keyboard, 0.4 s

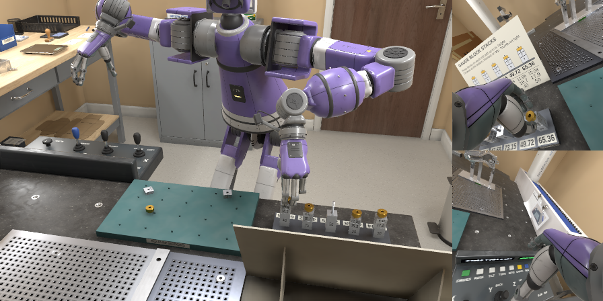R -408 422 1243, 0 100 0, -73 0 -68, 96, tips 15 -12 123, 21 106 124, 4 106 125, -13 107 122. L 139 585 825, -1 100 1, -3 -1 100, 28, tips 15 -26 124, 24 -68 125, 6 -68 125, -10 -41 66. Camera 695, -1 48 87, 100 1 0

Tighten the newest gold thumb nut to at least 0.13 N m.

L> r1 q42
